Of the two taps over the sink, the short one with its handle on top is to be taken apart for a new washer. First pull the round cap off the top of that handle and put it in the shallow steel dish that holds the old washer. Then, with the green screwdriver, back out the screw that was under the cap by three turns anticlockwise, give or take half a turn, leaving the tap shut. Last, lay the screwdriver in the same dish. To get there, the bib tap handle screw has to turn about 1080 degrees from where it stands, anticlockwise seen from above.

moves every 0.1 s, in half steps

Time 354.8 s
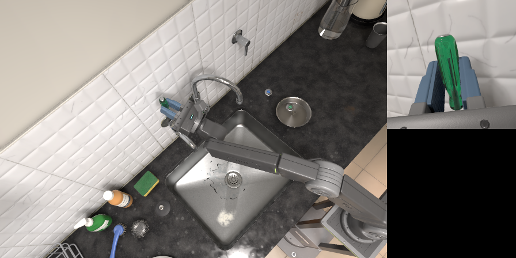C566 R452667342414467540542501591021

R496514499499450496500
R497514497501450496500
R499514498500450498500
R499514498500448498500
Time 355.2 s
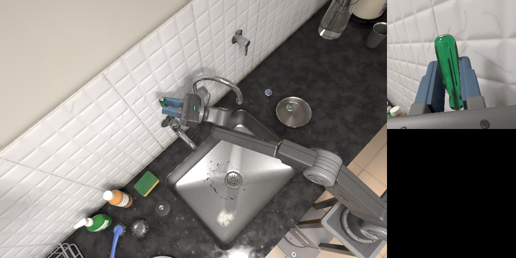C566 R452667341406467508508500600021

R499514498500448498500
R497514497501450496500
R497512497501454496500
R498512500500460498500
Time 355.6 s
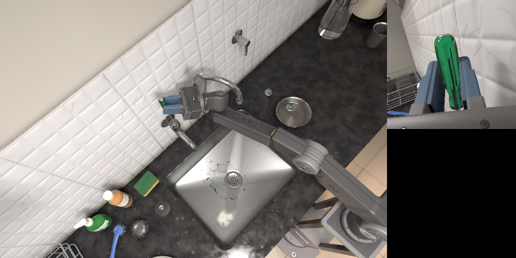C566 R452667341408468476474500597021

R500510500500468500500
R502500499502482500500
R502490500502496500500
R500486500501508502500
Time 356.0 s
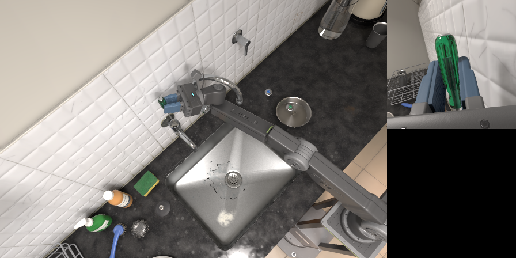C566 R452666341411468467465500594019

R500486500500520502500
R498492500500538500500
R500496502500552500500
R500500502500560500500
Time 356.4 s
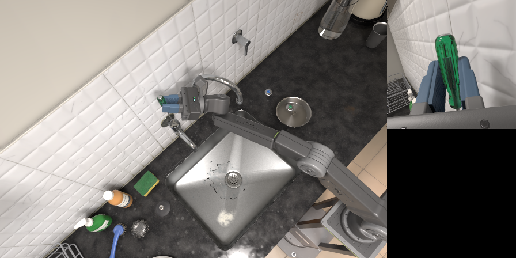C566 R452664341406467494493500600019

R501502504500566500500
R501500502500566500500
R500502502500562500500
R500502502500558500500
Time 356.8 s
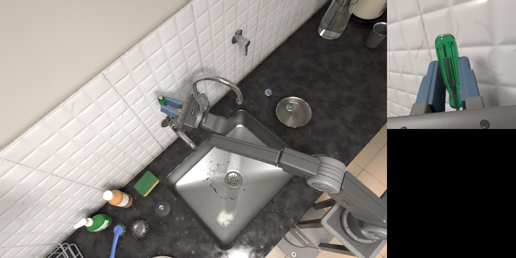C566 R452665342413467536538500593019

R500500502500556500500
R501500502500556500500
R501502502500560500500
R501500504500564500500
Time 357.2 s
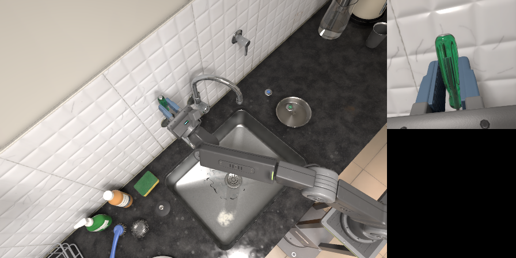C566 R453664342435466568572500569019

R501502502498566500500
R503502503498564500500
R504504501499552498500
R501506502500536498500
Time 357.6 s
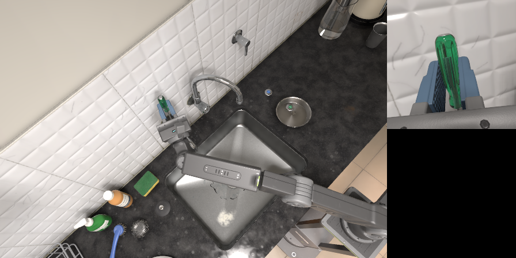C566 R453665342467468589594500535019

R502504500500520500500
hold
hold
hold
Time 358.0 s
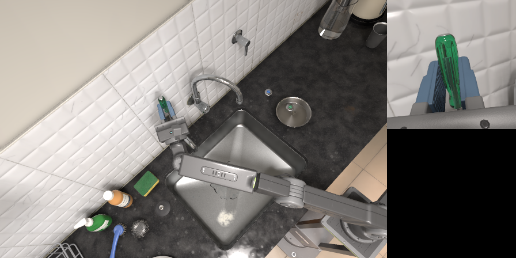C566 R453666342472468590596500529019

R500502502500500498500
R500508502501502496500
R498520501499502496500
R498524501497500495500
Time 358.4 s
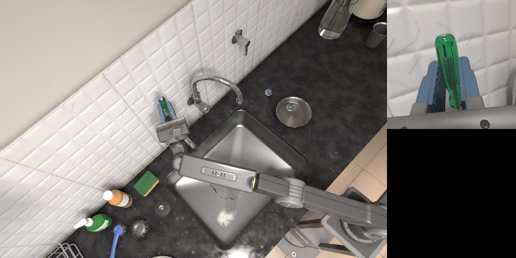C566 R453666342473468591596499528019

R496526501497496497500
R496524501497490497500
R494522501497474497500
R494518501497458497500
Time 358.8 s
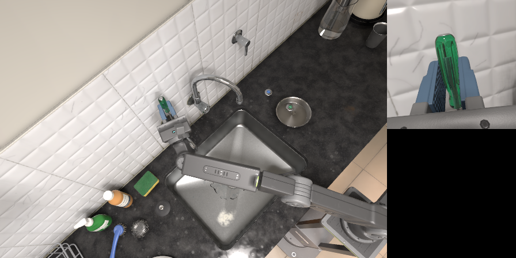C566 R453666342462467586592499540019

R496518499497450497500
R498518500497450495500
R498518500497450495500
R498518500497450495500
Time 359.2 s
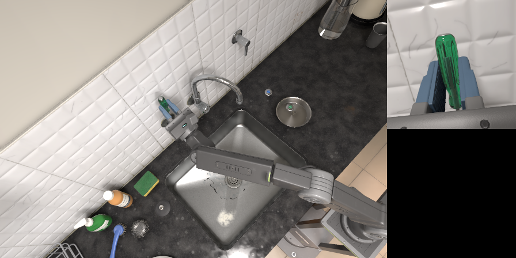C566 R453666342437467570575498566019

R498518500497450495500
R498518500498450493500
R498518500498450493500
R498518500497450495500
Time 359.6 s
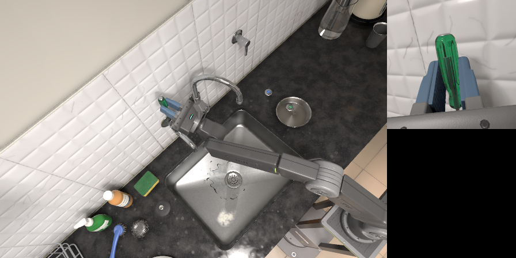C566 R452666342414467540543498590019

R499518498499450496500
R499518498499450494500
R499518498499448494500
R498518500499448496500
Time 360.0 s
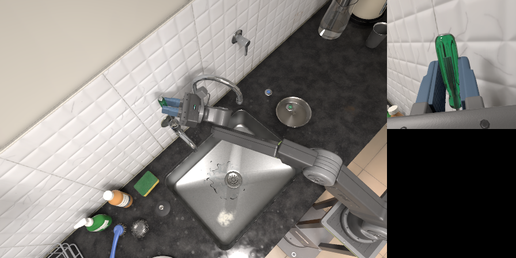C566 R452666341406468507508498600019

R498516500499450496500
R498516500499452496500
R498516500501454496500
R498516500500458498500
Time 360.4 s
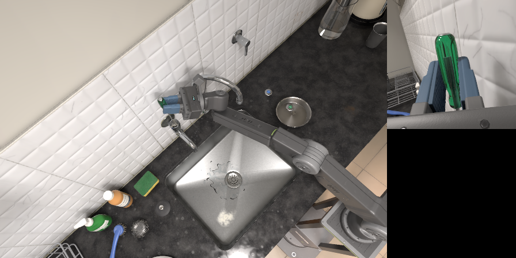C566 R452667341407469479478499598019

R500512500500468498500
R502502500502482499500
R501494502500498500500
R501488502500510500500
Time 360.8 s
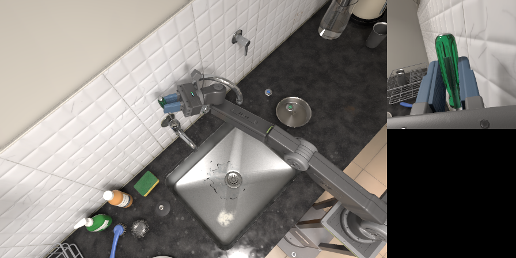C566 R452666341411469467466498594019

R500486500502522500500
R500492500502538500500
R500498502500550500500
R500500502500560500500
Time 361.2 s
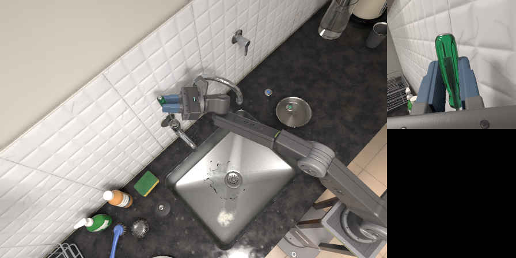C566 R452664341405468494494498600019

R499500504500566500500
R501500502500564500500
R501502502500560500500
R500502502500558500500
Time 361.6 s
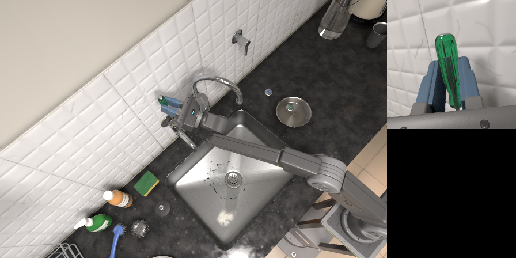C566 R453665342412468535538498592019

R500500502500556500500
R500500502500556500500
R501500504500560500500
R501500504500564500500
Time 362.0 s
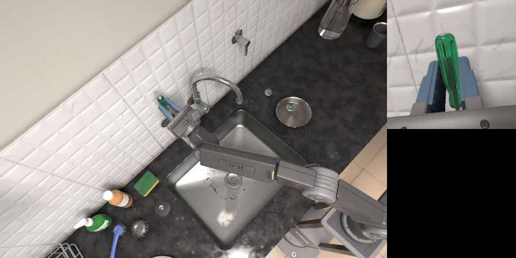C566 R453664342430467564568498573019

R503502503500564500500
R503504503498562500500
R503504503498554500500
R502504500500538500500
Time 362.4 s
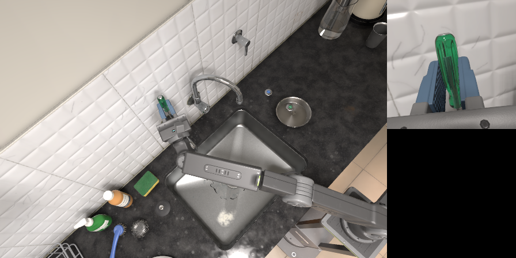C566 R453665342467468589594498535019

R502504500500522500500
hold
hold
R500498500
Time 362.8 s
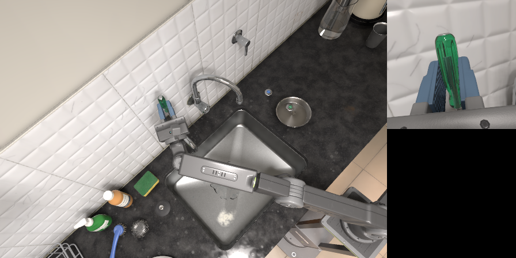C566 R453665342472468591596498529019

hold
hold
R500504500502502500500
R500510498
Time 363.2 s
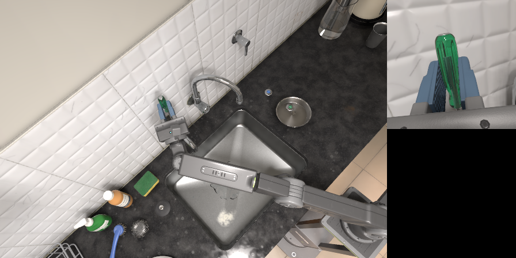C566 R453666342473468591596498528019

R498520500500500498500
R498524501499500498500
R497522503497498497500
R497524503497492497500
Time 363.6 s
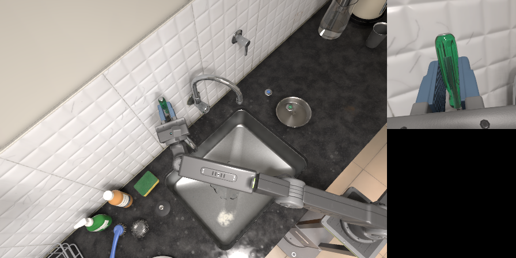C566 R453667342472467590596499529019

R495520503497478497500
R496518501499462496500
R496516499499452496500
R498516500497450497500
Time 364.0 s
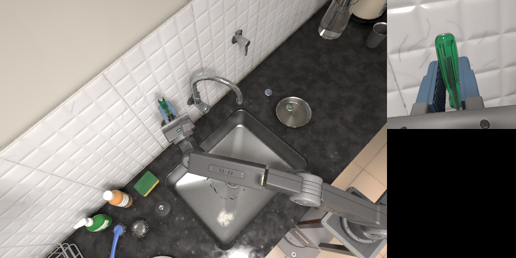C566 R453667342449466579584499554019

R498516501497450495500
R498516500497450495500
R500516500497450495500
R500516500499450496500
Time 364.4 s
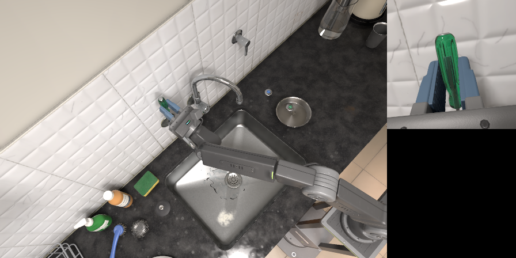C566 R452667342424467556560499580019

R498516500499450494500
R498514500499450494500
R500514500499450496500
R500514500499450496500
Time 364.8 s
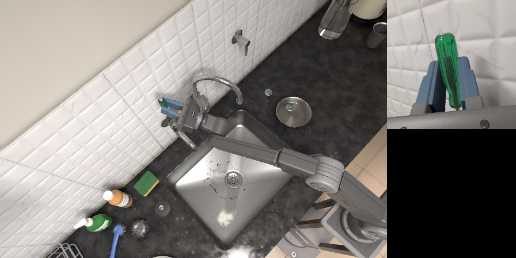C566 R452667341409467526528499596019

R498514500501450494500
R498514500501450494500
R500514500501450496500
R500512500501450496500
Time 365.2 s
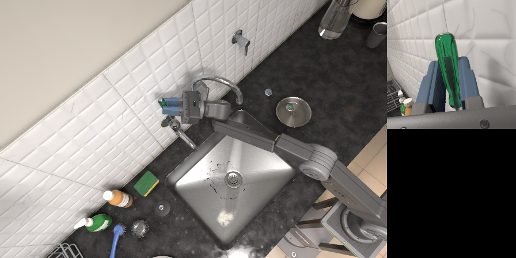C566 R452667341406468492492499600019

R500512500501454496500
R500512500500458498500
R502510500502466499500
R502500500502480500500
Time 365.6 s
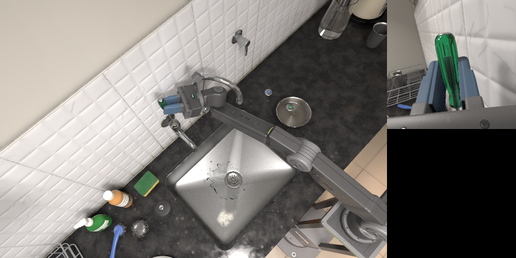C566 R452667340411468467466499594019

R503490503502496500500
R501486502502508500500
R501486502502522500500
R498492500500540502500
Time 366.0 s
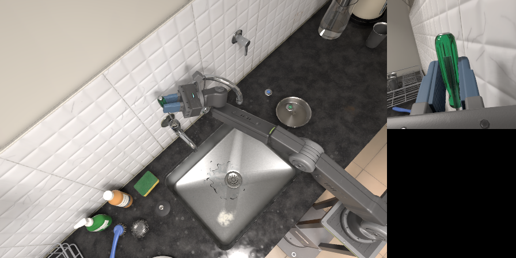C566 R452665341409468476475498597019

R500496502500554502500
R500500502500562500500
R501500504500566498500
R501500502500566498500
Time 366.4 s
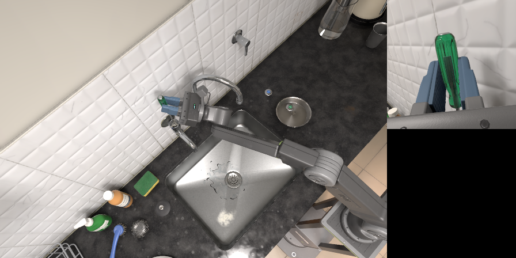C566 R453665341407467518519498598019

R500502502500562500500
R500502502500558500500
R500500502500556500500
R500498502500556500500
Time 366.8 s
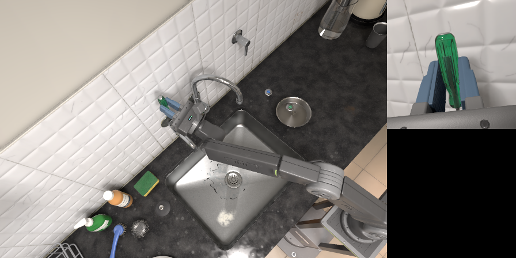C566 R453665342422467553557498582019

R501500502500560500500
R503500503500566500500
R501504502498564500500
R501502502498560500500
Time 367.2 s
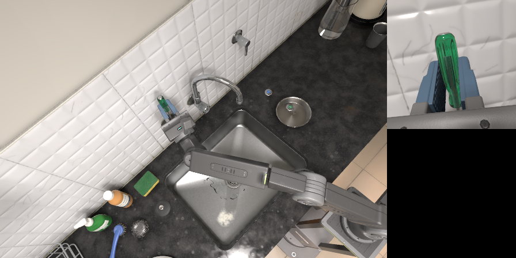C566 R453665342453467582587498549019

R503502503500550500500
R504506501500536500500
R502504500500520500500
hold
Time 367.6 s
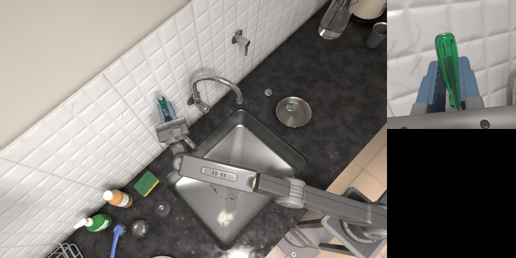C566 R453666342473468591596498528019

hold
hold
R500506500
R500512502
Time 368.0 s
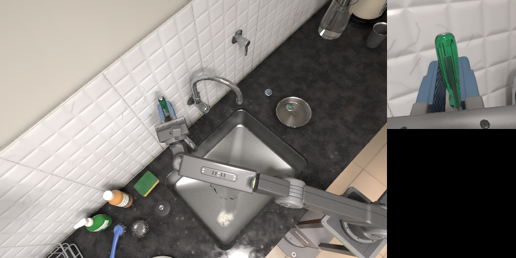C566 R453666342473467591596498528019

R498520501
R498524501499498498500
R498522501497496497500
R495522503497490495500
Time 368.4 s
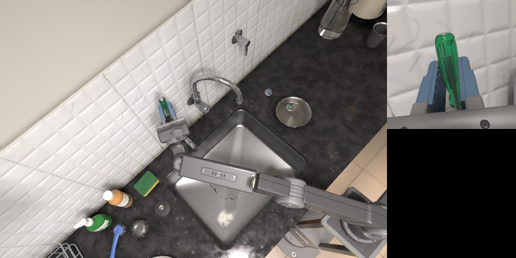C566 R453667342471467590595499530019

R496518501497474495500
R496516501499460498500
R498514500499452498500
R496514499499450496500
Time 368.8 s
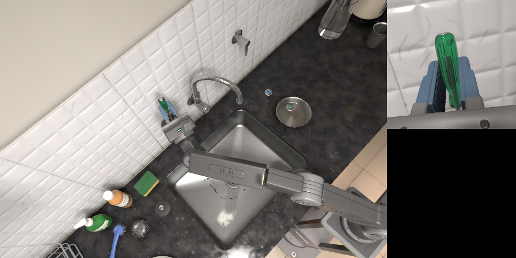C566 R453667342451466580585499552019

R498516500497450495500
R498516500497450495500
R498516500497450495500
R498516500499450494500
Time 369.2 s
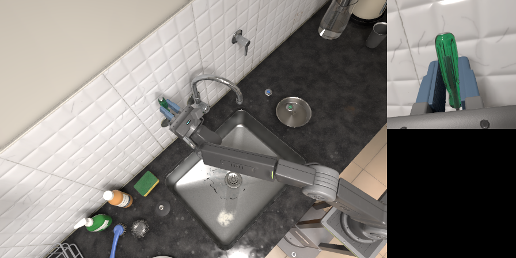C566 R452667342423466555558499581019

R498514500499450494500
R498514500499450496500
R500514500499450496500
R499514498501450496500
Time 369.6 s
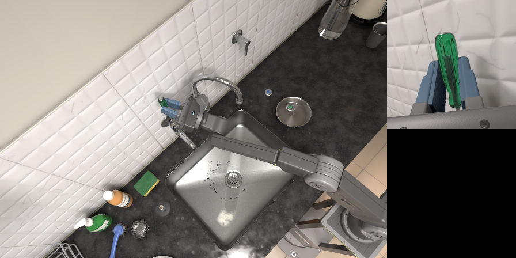C566 R452667341409466525526500597019

R499514498501450494500
R499514498501450496500
R500514500501450496500
R500514500501450496500
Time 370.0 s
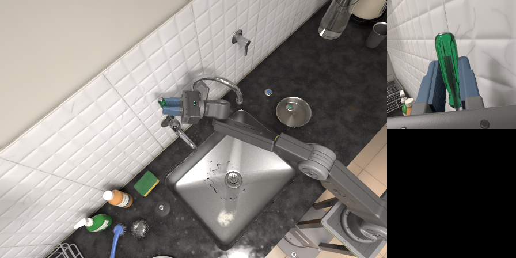C566 R452667341406467491491499600019

R500514500501454496500
R500512500501458496500
R500508500500468498500
R502496500502482500500
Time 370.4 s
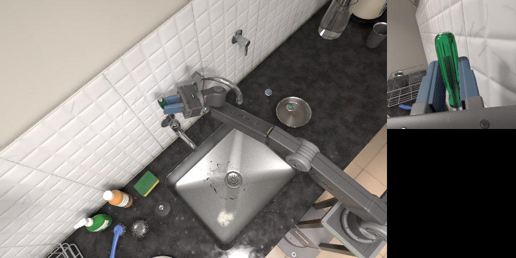C566 R452667340412467467465499594019

R504488501
hold
hold
hold
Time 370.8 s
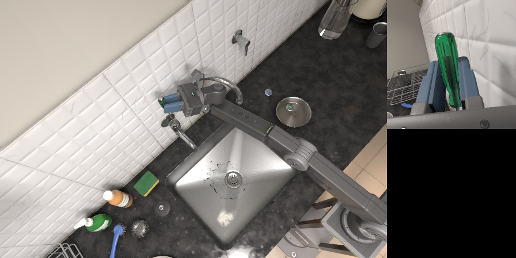C566 R453666341412468465464499593019

R496490501500506502500
R495480503499514504500
R498468501499526504500
R502462499499536504500
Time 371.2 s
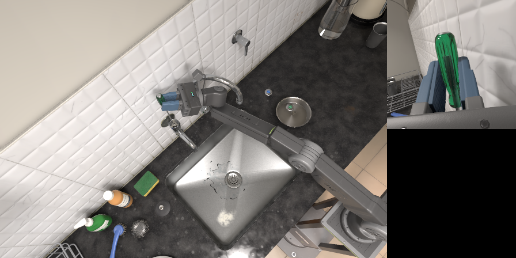C566 R452661341409465477477498597019

R514464491500540502500
R529474484499538498500
R547482474499530496500
R562492466499524496500
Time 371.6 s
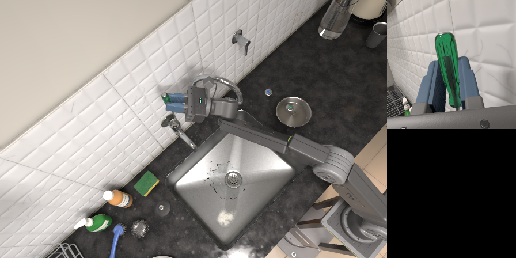C566 R460656337406466501501499600019

R577504463499518496500
R589512466496512493500
R602518479488508491500
R611524494478508490500
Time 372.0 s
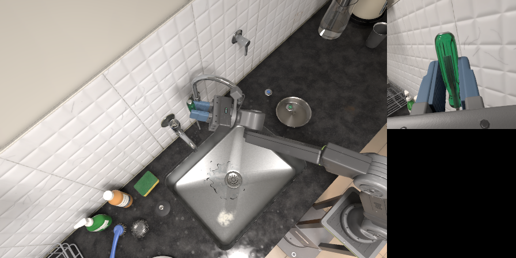C566 R479658331405471512511505599019

R614532513468514488500
R613536527463522485500
R609542535457526483500
R604548538454528485500
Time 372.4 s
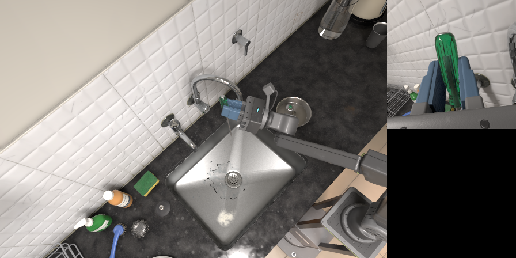C566 R503666336406487532528529591019

R596552536452530484500
R591556532450530484500
R584560529450530484500
R577562523453530482500
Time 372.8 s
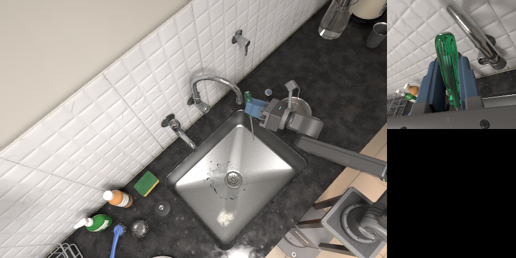C566 R519677342414509550547551572019

R569564519455530481500
R560566515455528481500
R549564512460526480500
R541558510464524479500
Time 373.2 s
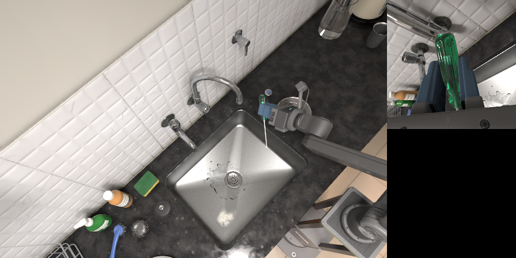C566 R533692345430541559569561539019

R531550508468522480500
R527544507471520483500
R523540508475518484500
R526540512478520482500
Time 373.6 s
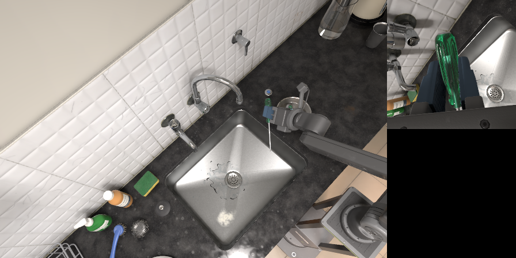C566 R539701347445561557581557516019

R529544515474526479500
R535548519470530478500
R541552526468534478500
R548552532468538478500
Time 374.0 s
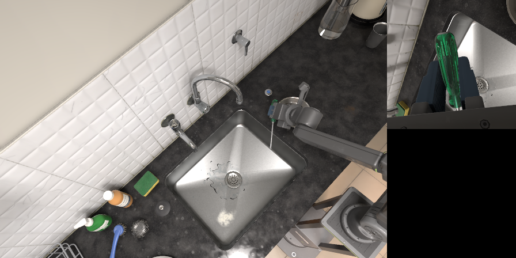C566 R547712351469580552589544485019

R553552536468542478500
R557552536467544482500
R561554537469546484500
R565556538472548487500
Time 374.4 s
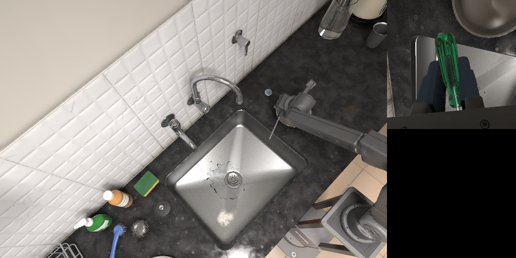C566 R559723359495593537582525449019

R569558537472548489500
R570562535471548491500
R571570532473548493500
R568576527477546494500
